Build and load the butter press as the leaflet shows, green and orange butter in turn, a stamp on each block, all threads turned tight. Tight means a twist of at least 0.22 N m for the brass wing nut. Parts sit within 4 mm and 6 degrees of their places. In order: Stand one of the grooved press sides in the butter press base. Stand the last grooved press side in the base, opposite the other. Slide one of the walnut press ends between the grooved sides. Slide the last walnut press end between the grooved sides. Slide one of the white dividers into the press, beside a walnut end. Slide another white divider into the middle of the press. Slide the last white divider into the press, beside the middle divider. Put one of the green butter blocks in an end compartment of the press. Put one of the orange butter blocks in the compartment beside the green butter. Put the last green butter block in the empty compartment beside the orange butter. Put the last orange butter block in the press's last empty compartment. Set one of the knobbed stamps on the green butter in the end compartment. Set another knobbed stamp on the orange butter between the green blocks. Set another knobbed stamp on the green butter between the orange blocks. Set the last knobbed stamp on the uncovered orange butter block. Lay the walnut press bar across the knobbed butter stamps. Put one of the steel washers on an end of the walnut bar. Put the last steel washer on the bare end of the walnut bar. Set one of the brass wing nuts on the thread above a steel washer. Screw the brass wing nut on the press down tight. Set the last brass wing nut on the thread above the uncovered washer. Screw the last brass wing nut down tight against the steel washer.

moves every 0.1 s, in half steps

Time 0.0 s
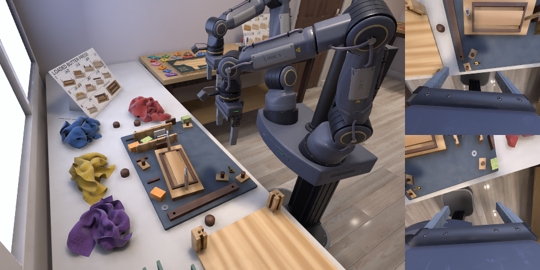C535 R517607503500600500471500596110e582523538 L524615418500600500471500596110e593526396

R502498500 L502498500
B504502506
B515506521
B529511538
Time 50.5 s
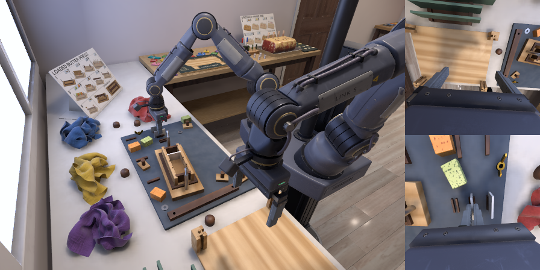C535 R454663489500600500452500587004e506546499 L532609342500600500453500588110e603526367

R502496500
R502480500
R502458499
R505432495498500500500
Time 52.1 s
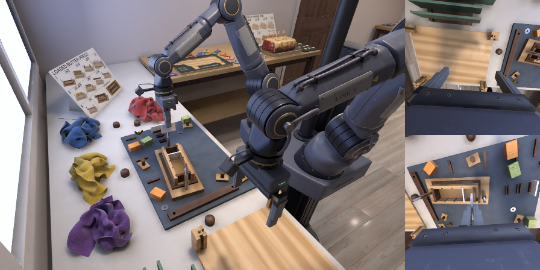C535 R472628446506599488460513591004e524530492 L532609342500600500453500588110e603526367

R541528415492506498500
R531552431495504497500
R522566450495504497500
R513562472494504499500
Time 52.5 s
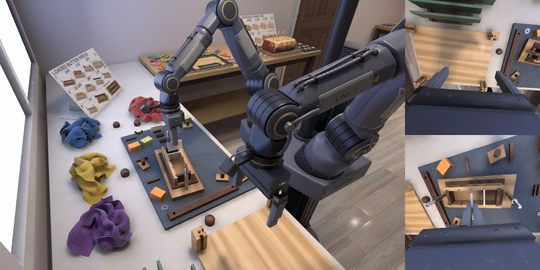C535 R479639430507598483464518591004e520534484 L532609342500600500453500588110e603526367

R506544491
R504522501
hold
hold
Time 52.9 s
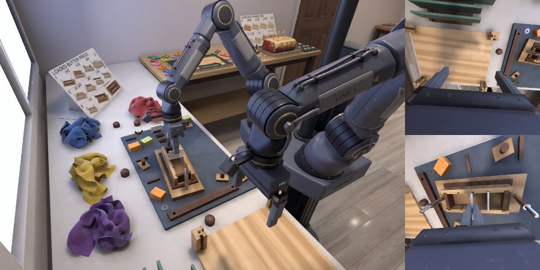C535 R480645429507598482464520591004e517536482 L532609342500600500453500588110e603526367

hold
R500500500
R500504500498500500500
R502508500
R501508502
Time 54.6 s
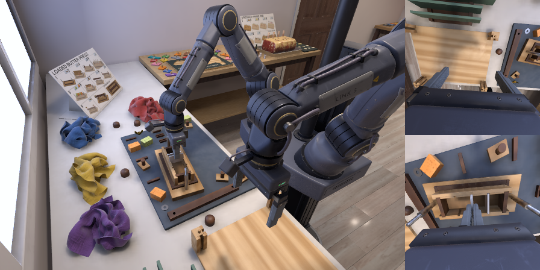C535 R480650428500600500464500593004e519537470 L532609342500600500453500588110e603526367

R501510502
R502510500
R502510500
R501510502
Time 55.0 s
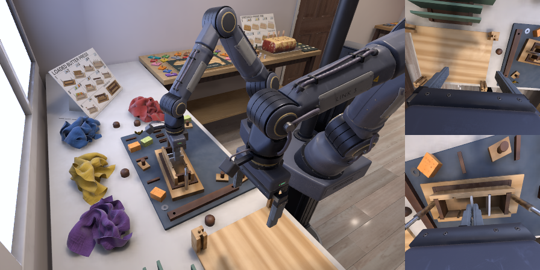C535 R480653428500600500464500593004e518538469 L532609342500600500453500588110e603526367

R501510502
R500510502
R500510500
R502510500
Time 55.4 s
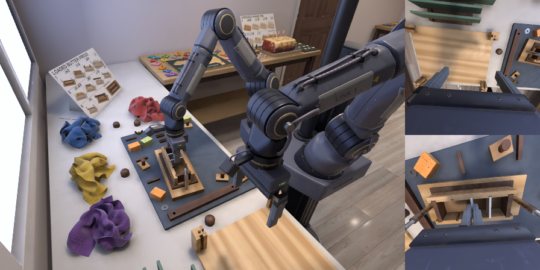C535 R480655428500600500464500593004e517539468 L532609342500600500453500588110e603526367

hold
R501502502
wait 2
R501500502500500500510
R501500502500500500509
hold
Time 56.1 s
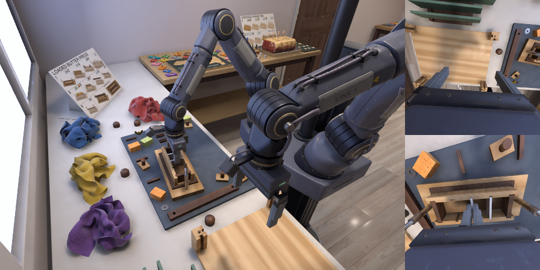C535 R480656428500600499464501593007e517540468 L532609342500600500453500588110e603526367

hold
R502490500
R502470500
R499444504500498500510
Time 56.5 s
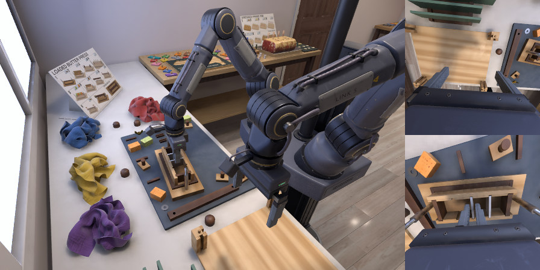C535 R480653428500600500464500593013e518538469 L532609342500600500453500588110e603526367

R495418511
R490406526500496500500
R480414551500496500500
R470440575500496500500
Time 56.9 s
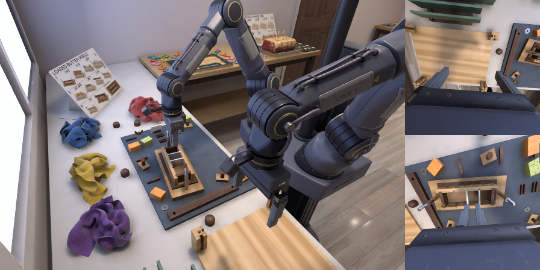C535 R478635434500600499461501592013e524531479 L532609342500600500453500588110e603526367

R460468591500496500500
R456492599500496500500
R456506600502496500500
R457512603502496500500
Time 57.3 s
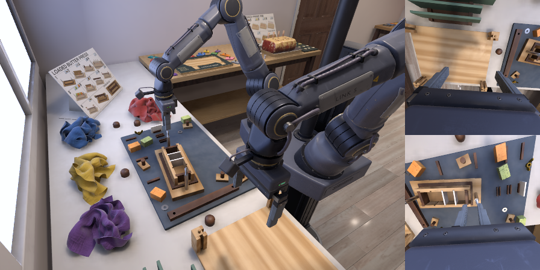C535 R468632455500600500458500591023e524530490 L532609342500600500453500588110e603526367

R458514599500496500500
R458516601500496500500
R457516603500496500500
R458522599500496500500
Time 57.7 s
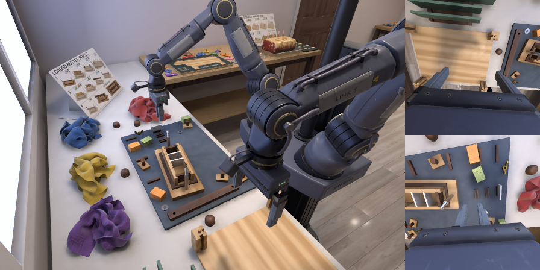C535 R458635477500600499456501590023e521533497 L532609342500600500453500588110e603526367

R459534595500496500500
R463550586501496502500
R471568569501496502500
R481574545500496500500
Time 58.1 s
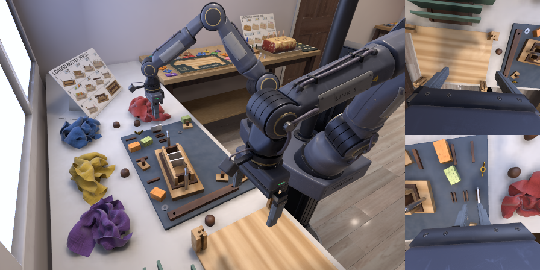C535 R450646495500600500453500588023e512540502 L532609342500600500453500588110e603526367

R490564524500496500500
R500542508
R502518500
R502502499
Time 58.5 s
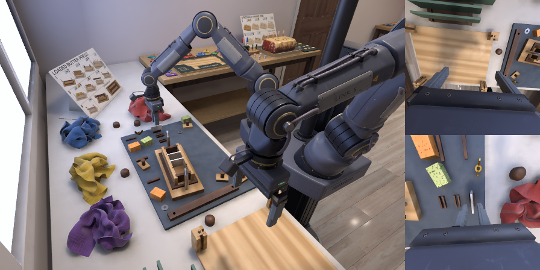C535 R449657499501600500451500587023e507546503 L532609342500600500453500588110e603526367

hold
hold
hold
R502514500
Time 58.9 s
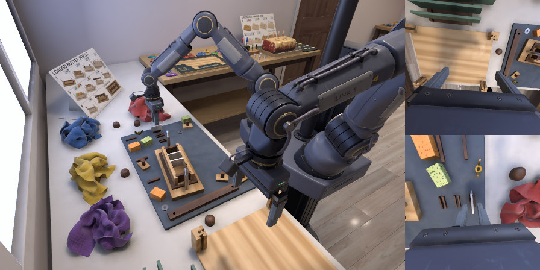C535 R449657498500600500451500587023e507546503 L532609342500600500453500588110e603526367

R502528500
R502530500
R502524500500500502500
R502512499
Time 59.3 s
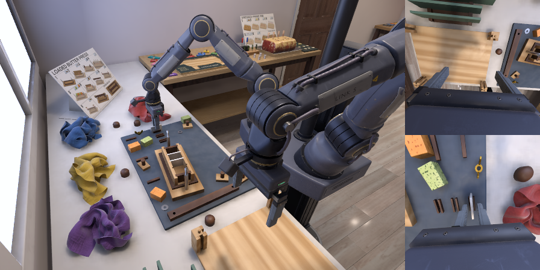C535 R449663499500600500451500587023e505549502 L532609342500600500453500588110e603526367

R502504499
hold
R502498500500500500477
hold
hold
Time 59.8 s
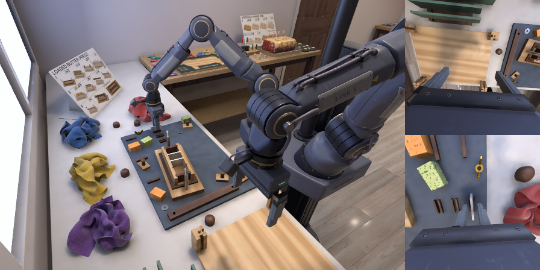C535 R449663498500600500451500587022e504549502 L532609342500600500453500588110e603526367

hold
hold
hold
R502494500
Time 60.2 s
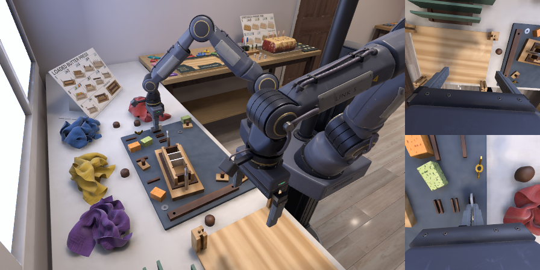C535 R449663498500600500451500587004e504549502 L532609342500600500453500588110e603526367

R502476500
R502454499
R506424493498502500500
R509402488497504497500
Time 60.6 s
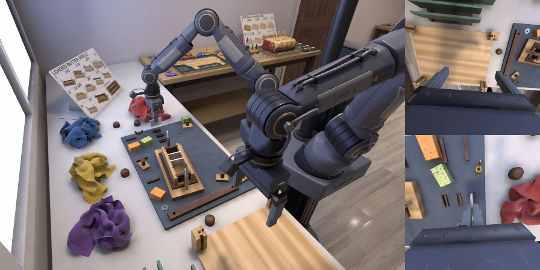C535 R449651497500600499452501588004e509544503 L532609342500600500453500588110e603526367

R514396475495504497500
R520406458495504497500
R530420435495504497500
R538442419495504497500
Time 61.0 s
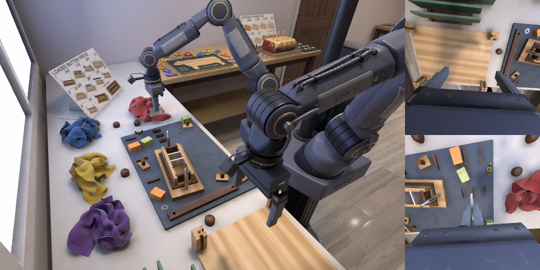C535 R454632486502600495455506589004e519535502 L532609342500600500453500588110e603526367

R543466407497504497500
R545484404497504497500
R546492400495502497500
R547494396493502496500
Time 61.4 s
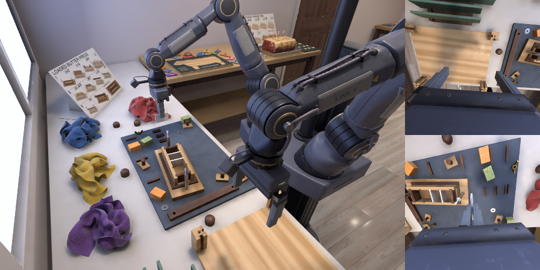C535 R464628464504600491457510590004e524531498 L532609342500600500453500588110e603526367

R547496398494504499500
R546496400494504499500
R547496396494504499500
R546498400495504497500
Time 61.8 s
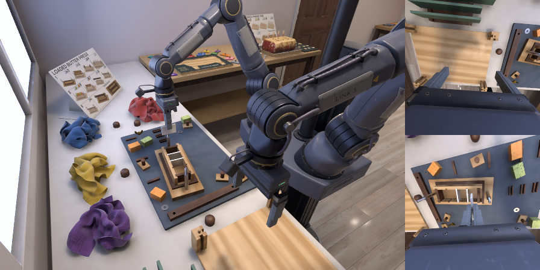C535 R474628442505599487460514591004e525530491 L532609342500600500453500588110e603526367

R546510400495504497500
R543524405494504499500
R537548422494504499500
R530568441494504499500
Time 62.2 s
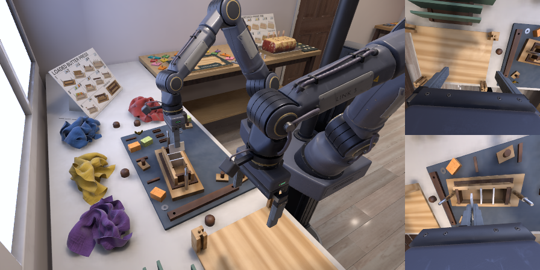C535 R482636423507598484464517591004e522532481 L532609342500600500453500588110e603526367

R518568467494502499500
R507550487
R502526500
hold
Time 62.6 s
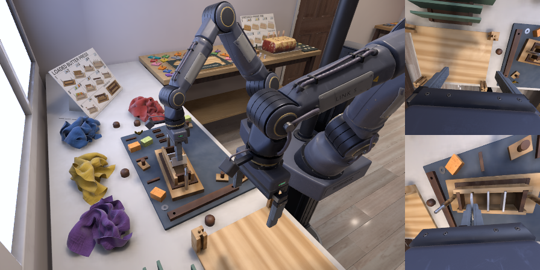C535 R484645420507598482464520591004e518536476 L532609342500600500453500588110e603526367

hold
hold
R500498500498500500500
R500504500
R501508502
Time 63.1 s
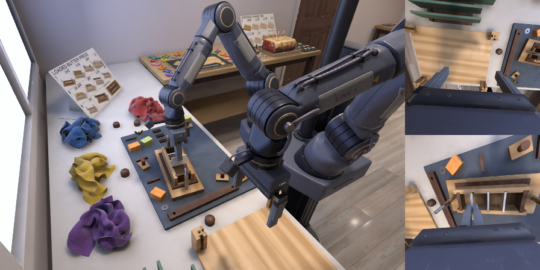C535 R483645420507598481464520591004e517536476 L532609342500600500453500588110e603526367

R501508502
R502506500
R500504502
R499500506
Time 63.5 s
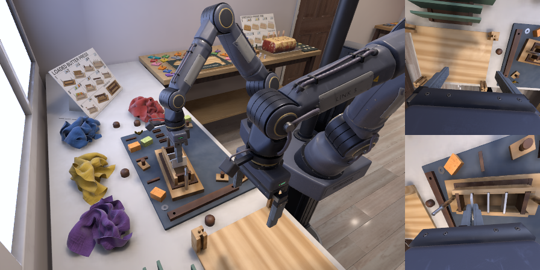C535 R483647420507598481464520591004e517537476 L532609342500600500453500588110e603526367

R501500504506500501500
R504502501513500505500
R503502497519500509500
R503502497520500509500
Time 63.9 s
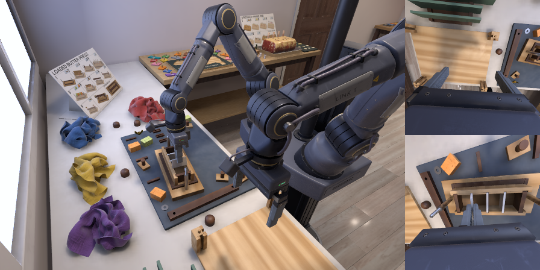C535 R483647420504599489464512592004e519537471 L532609342500600500453500588110e603526367

R503504497521502507500
R502506499515502506500
R502508499505500503500
R501510502
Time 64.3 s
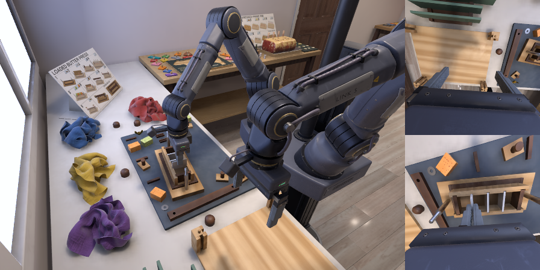C535 R484649419500600500464500593004e521538464 L532609342500600500453500588110e603526367

R501510502
R502510500
R502510500
R501510502
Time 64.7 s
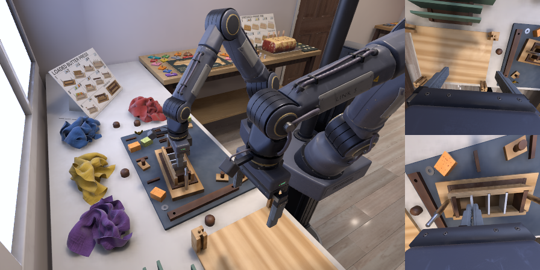C535 R484652419500600500464500593004e520539463 L532609342500600500453500588110e603526367

R501510502
R501510502
R502510500
R500510500
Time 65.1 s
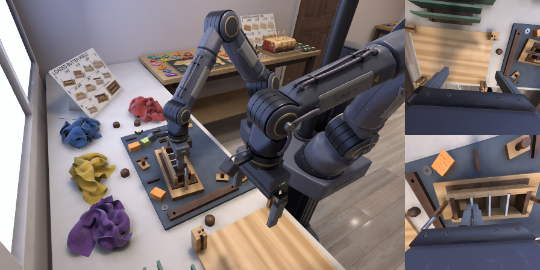C535 R484654419500600500464500593004e519540462 L532609342500600500453500588110e603526367

R500508502
R501506502
hold
hold
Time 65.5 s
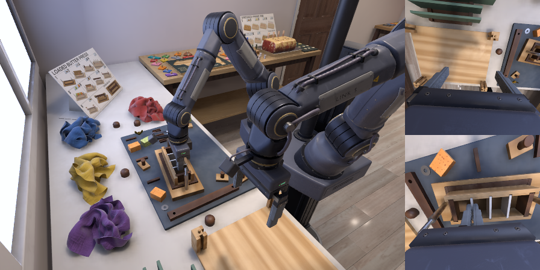C535 R484656419500600500464500593004e519541461 L532609342500600500453500588110e603526367

hold
R502500500500500500510
R502500500500500500509
hold
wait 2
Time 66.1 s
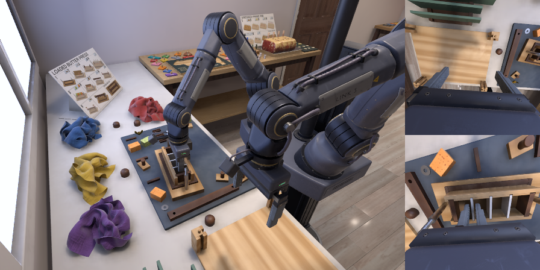C535 R484656419500600500464500593013e519541461 L532609342500600500453500588110e603526367

hold
R500486502
R500466502
R490454518500496500537
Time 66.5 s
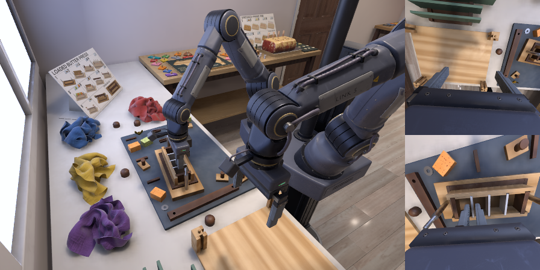C535 R483651419500600500464500593013e520539463 L532609342500600500453500588110e603526367

R467456546500488500500
R447470570500484500500
R437488582500482500500
R437498586500482500500
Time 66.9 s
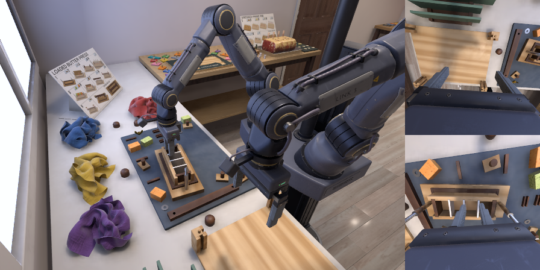C535 R471646434500600499452500588038e517537473 L532609342500600500453500588110e603526367

R436502588500482500500
R437506586500482500500
R435506585500482500500
R435508585500482500500
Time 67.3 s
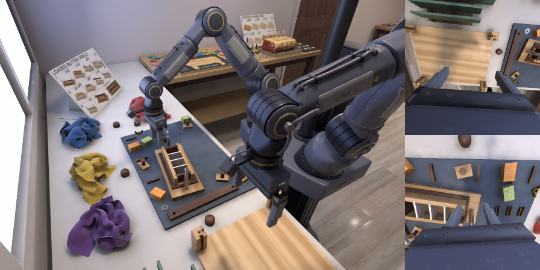C535 R457648453501600499441501580050e511541484 L532609342500600500453500588110e603526367

R437510586500482500500
R437518582501482502500
R443532577501484502500
R458540558500486500500
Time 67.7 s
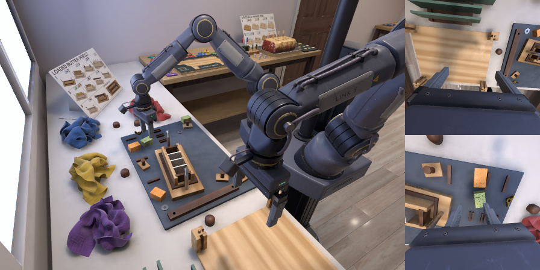C535 R444654470500600500431500572050e504548491 L532609342500600500453500588110e603526367

R476540533500490500500
R491528512500494502500
R499512504
hold
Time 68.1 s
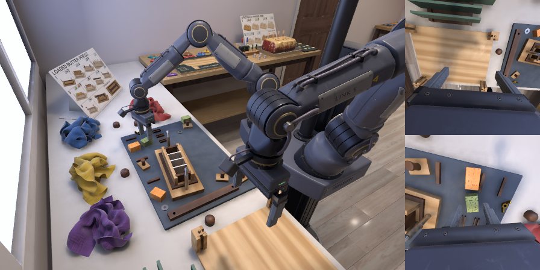C535 R441659473500600499428500569050e501552493 L532609342500600500453500588110e603526367

hold
hold
R502508499
R504520499
R504522501502498500500
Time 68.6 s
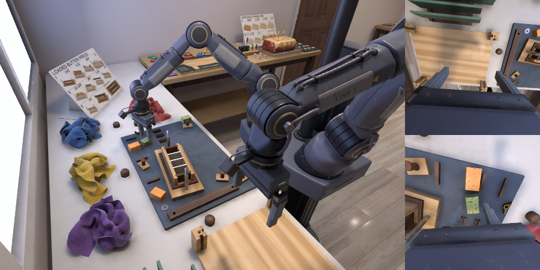C535 R442661473500600500428500569050e500553493 L532609342500600500453500588110e603526367

R502516500
R502508500500500500500
hold
hold
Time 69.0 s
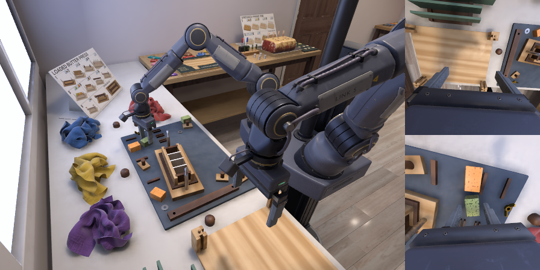C535 R442664473500600500427500569050e499555492 L532609342500600500453500588110e603526367

R502498500500500500477
hold
hold
hold
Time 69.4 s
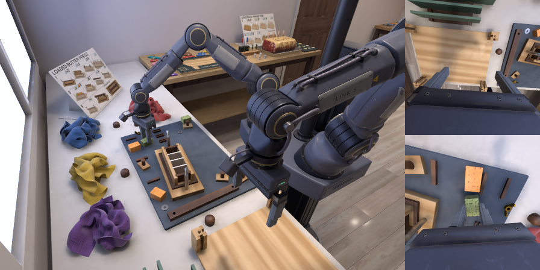C535 R442664473500600500427500569030e499555492 L532609342500600500453500588110e603526367

hold
hold
R502496500
R502480500
R503460497500502500500
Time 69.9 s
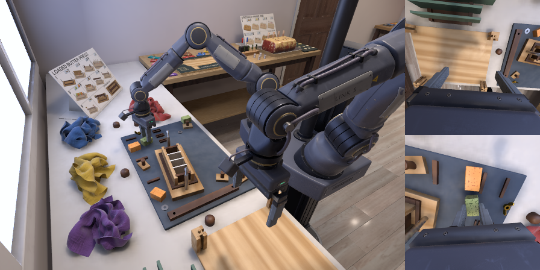C535 R442661473500600500428500569029e499554492 L532609342500600500453500588110e603526367

R514438483500508500500
R527426465498514500500
R542436446498516500500
R553454430499514498500
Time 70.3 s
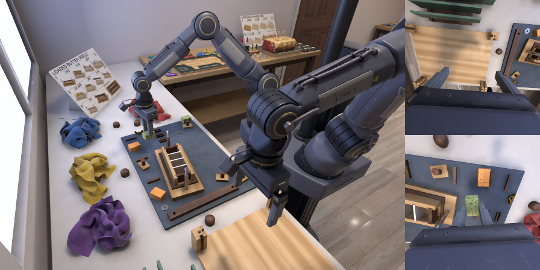C535 R448648464501600499435501576029e506545491 L532609342500600500453500588110e603526367

R562470422499514498500
R564480421498516500500
R562484422498516500500
R562486420499516498500
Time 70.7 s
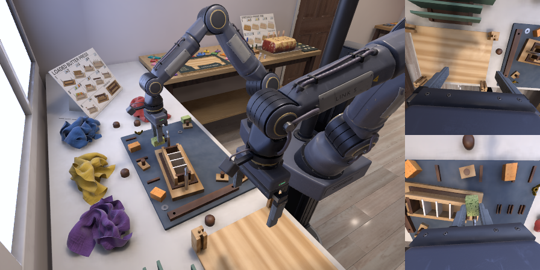C535 R461643447501600498444502583029e513539484 L532609342500600500453500588110e603526367

R562488420499516498500
R563488418498514500500
R562488422498514500500
R562492422498516500500
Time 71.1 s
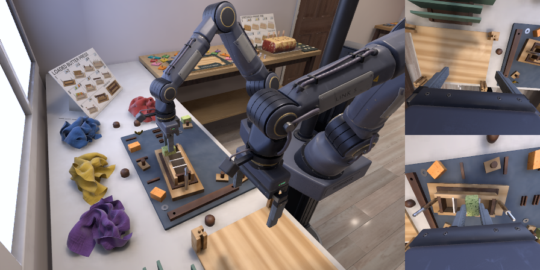C535 R475641429502600497454504589029e518536476 L532609342500600500453500588110e603526367

R560498422498516500500
R556506429498514500500
R543516449498510500500
R522522475499506498500
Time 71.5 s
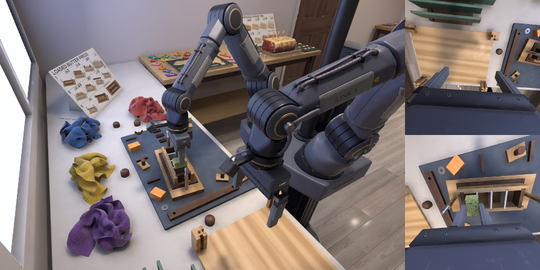C535 R485644415501600496463505593029e522536467 L532609342500600500453500588110e603526367

R509516490
R502504499498502500500
hold
hold
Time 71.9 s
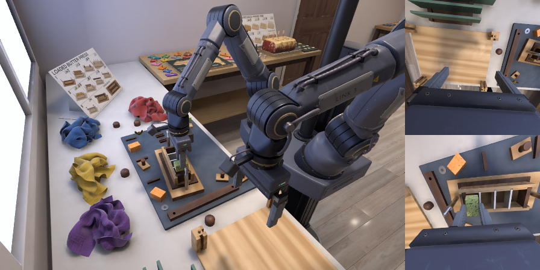C535 R486645414502600495464505593029e522537465 L532609342500600500453500588110e603526367

hold
R501504502
R501508502500500502500
R501510502
R503506503500498502500
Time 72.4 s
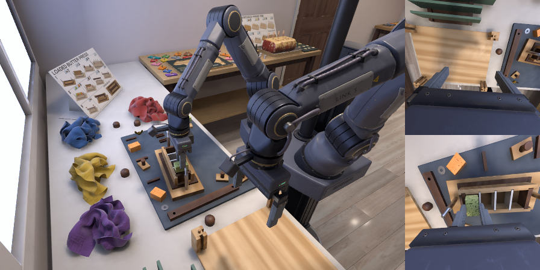C535 R486647414501600495464505593029e521537465 L532609342500600500453500588110e603526367

R501504502501500502500
R502504500505500503500
R502506500507500504500
R502508500505500503500
